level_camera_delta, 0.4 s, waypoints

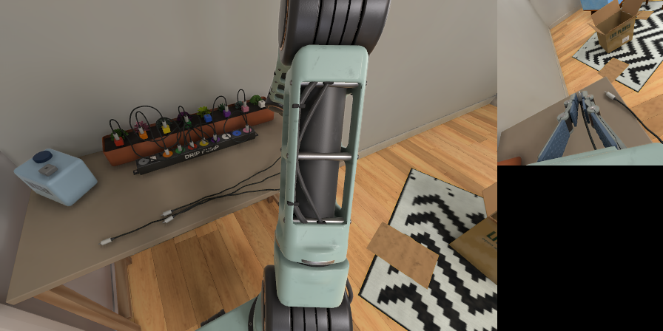R 260 480 631, 64 69 35, 30 20 -93, 11. Base. Camera 1348, 0 71 70, 100 0 0

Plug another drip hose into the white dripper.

R450448527512522547489 B500500500
